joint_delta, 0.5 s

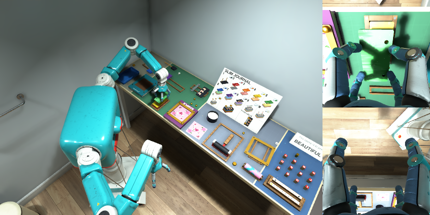R joints 90 84 -56 123 115 -101 -27, 352 -300 248, 1 -1 -100, 0 100 -1, 126, tips 0 -73 123, 72 0 123, 0 72 123, -72 0 123. L joints 101 81 -103 116 -79 70 -131, 419 338 89, 0 0 -100, -100 1 0, 69, tips 0 39 123, 43 0 123, 0 -43 123, -41 0 123. Torso joints 368. Base. Camera 379 -676 1194, 2 63 -77, 100 -4 -1

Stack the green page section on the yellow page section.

L492520497534483492516485t500473491i460500485m500540485r538500485 B500500500
